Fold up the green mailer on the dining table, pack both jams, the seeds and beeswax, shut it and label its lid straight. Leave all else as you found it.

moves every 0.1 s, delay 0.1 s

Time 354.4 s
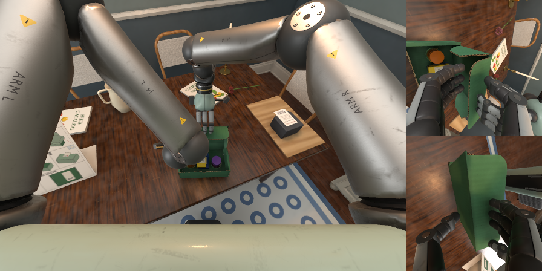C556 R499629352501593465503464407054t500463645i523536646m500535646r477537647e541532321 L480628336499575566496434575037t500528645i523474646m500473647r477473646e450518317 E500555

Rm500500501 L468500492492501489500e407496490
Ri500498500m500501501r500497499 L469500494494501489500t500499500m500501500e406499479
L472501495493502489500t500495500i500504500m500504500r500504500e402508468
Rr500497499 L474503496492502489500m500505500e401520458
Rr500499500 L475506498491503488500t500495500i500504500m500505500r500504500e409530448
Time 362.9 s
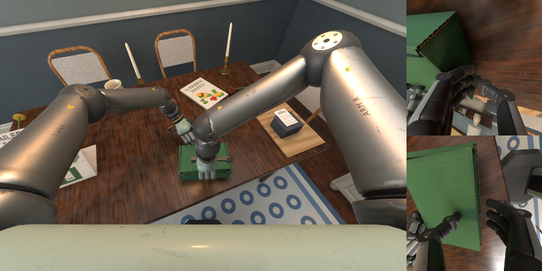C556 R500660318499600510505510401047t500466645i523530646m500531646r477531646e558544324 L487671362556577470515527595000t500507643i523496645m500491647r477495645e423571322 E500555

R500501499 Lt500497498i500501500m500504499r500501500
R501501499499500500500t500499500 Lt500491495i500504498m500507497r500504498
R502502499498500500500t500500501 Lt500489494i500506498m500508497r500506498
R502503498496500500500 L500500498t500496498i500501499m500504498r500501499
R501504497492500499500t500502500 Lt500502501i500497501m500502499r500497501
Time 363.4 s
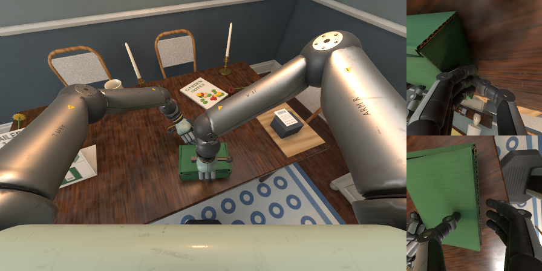C556 R501660317499600508505508400048t500465645i523530646m500531646r477531646e558544324 L487671362556577470515527595000t500504641i523499644m500492647r477498644e423571322 E500555

R500505497491500499500 Lm500502500r500496502
R500505497492500500500t500504499
R501506497494500500500
R501507498494500500500t500504499 Lt500499500m500502499
R501506497t500504500 Lt500494497i500503499m500505497r500503498
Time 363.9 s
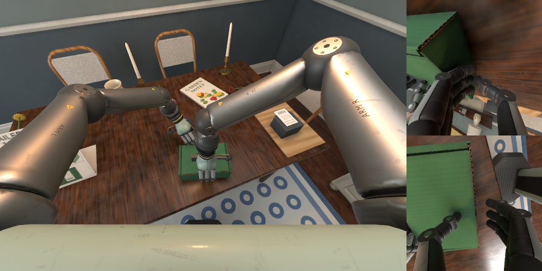C556 R501663316500600494505494400047t500466645i523530646m500531646r477531646e560546324 L487671362556577470515527595000t500507643i523495645m500492648r477494646e422571321 E500555

R501503499498500500500 Lt500488494i500505498m500508496r500506497
Lt500492497i500503499m500506498r500504499
R500501499 Lt500500501i500498501m500503499r500498501
Lt500503501i500496502m500502499r500496502
Lm500502499
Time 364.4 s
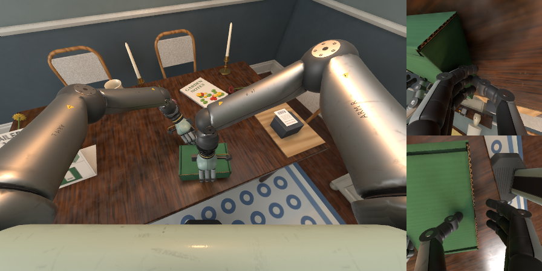C556 R501664316500600491505491401044t500469645i523530646m500531646r477531646e560548324 L487671362556577470515527595000t500505643i523498645m500491647r477497645e422571321 E500555

R500503499t500499500
R501501499 L499499500
R502486498500501500500 L494492506499499500500t500497499i500501500m500503499
R505472498500502500500 L488484510498496500500t500495498i500502499m500504498r500501499
R514473497500506500500t500499500 L483479507494492499500t500501500i500497500m500499499r500497500
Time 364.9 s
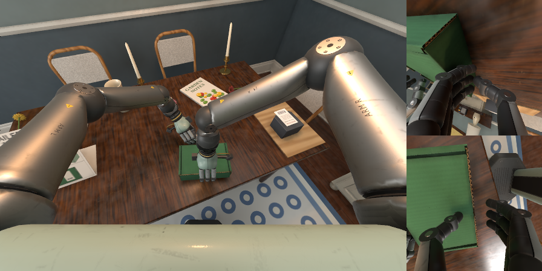C556 R502659316500600491504491400044t500469645i523530646m500531646r477531646e561546324 L485669364556577470514528595000t500506643i523495646m500492647r477495646e422570321 E500555

R522482497500510499500 L479478502491489498500t500514502i500487501m500488500r500487501
R526488496500512500500e528488494 L480478499489488497500t500523502i500482501m500481500r500481501
R526490496500512500500 L480479496489488497500i500483501r500483501
R526492496500511500500 L481480496489488498500i500489500m500490500
R525492496501511500500 L481480496489488498500t500506500
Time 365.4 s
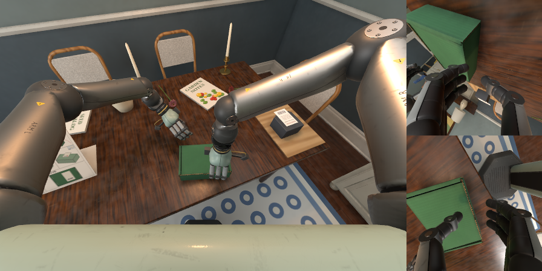C556 R514650314499600492485491401045t500468645i523530646m500531646r477531646e575539321 L474656365566569470495544590031t500524644i523479647m500475647r477478646e410566319 E500555

R525492496500511500500 L482481496489488497500
R523493496500511499500 L483484496490489497500m500501500
R524494497500511499500 L482486496489488497500t500499500
R523495496500510500500t500498500i500502500m500502500r500502500 L483486496489488497500
R524495495500510500500t500497500i500503500 L483487496489488498500
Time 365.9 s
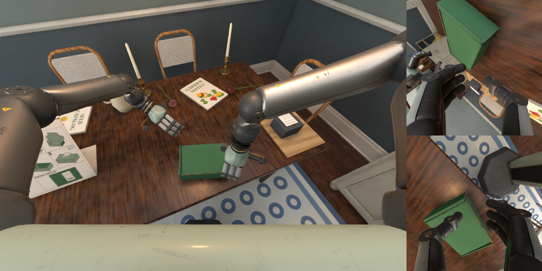C556 R527646313497600493465492407045t500468645i523530646m500531646r477531646e590536316 L464647363576559473478562575035t500528644i523476647m500474647r477475647e397566313 E500555

R524494495500511500500e524494485 L483488496489488497500m500501500
R524495495500511500500 L482490496488487497500
R524496495500511499500 L482490496488486497500
R523496496501510499500 L483491496488487497500
R523497495500510500500 L483493496489487497500
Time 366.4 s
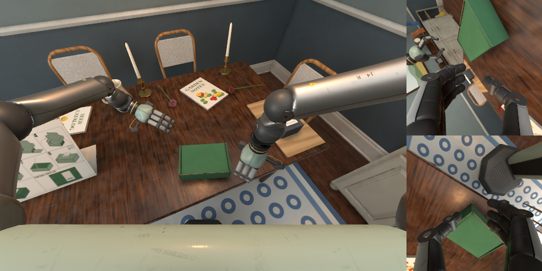C556 R540643310496600494446493416049t500466645i523533646m500532646r477532646e605534307 L455640362585550481466578553034t500527644i523476647m500475647r477475647e385568305 E500555

R523497495500510500500 L484493497489487497500
R522497495500510500500 L484493496489488497500
R521497495500510500500e522509480 L484493496489488497500
R521497495500509499500e523510480 L484493496489487497500
R522497495500510499500e521505479 L484493497489487497500
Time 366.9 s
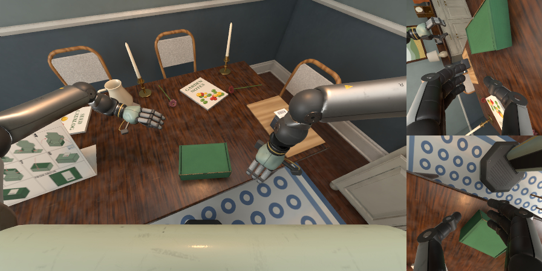C556 R552640308495600495431492428049t500466645i523533646m500532646r477532646e618536296 L446635361590542492461588526034t500527644i523476647m500475647r477475647e375572295 E500555

R522497496501510500500e518501477 L484493496489487497500
R522497496501509500500 L485493496489488497500
R520497496500509499500 L485494496490489498500
R512499497500506499500 L491496498494493499500
R504501498500502500500 L498499499498497499500
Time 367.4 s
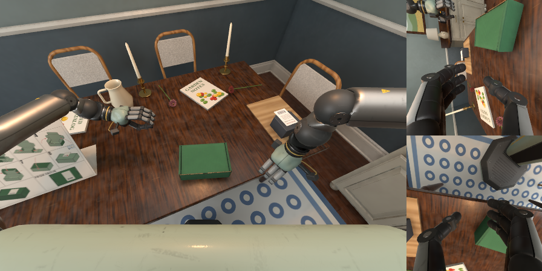C556 R563638307495600496419493441049t500466645i523533646m500532646r477532646e629539284 L437631360592538505462592499034t500527644i523476647m500475647r477475647e367575283 E500555

L500501500
hold
hold
hold
L501500498
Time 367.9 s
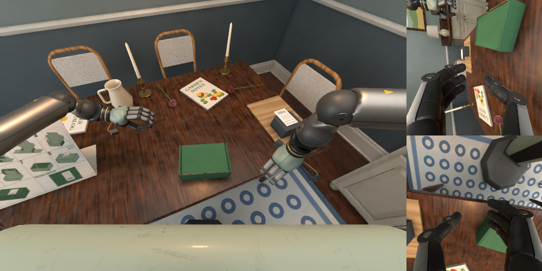C556 R564638306494600496419493441049t500466645i523533646m500532646r477532646e630539282 L437631360593537506463593497034t500527644i523476647m500475647r477475647e366576281 E500555

L501501498
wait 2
L501500499
hold
B501498498
B505493494
